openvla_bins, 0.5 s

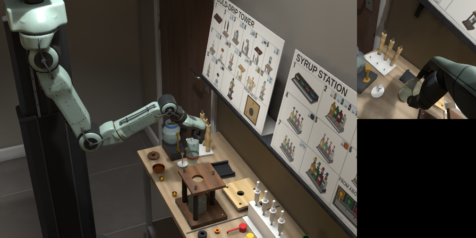R 65 102 2327, 1 84 54, 93 -21 31, 34, tips 19 19 149, 19 91 150, 8 54 76, -13 51 68. Base. Camera 1520, -1 -84 -54

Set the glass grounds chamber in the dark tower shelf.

128 99 110 128 128 128 42 128 128 128 128 128 128 128 128 128 128 128 128 128 128 128
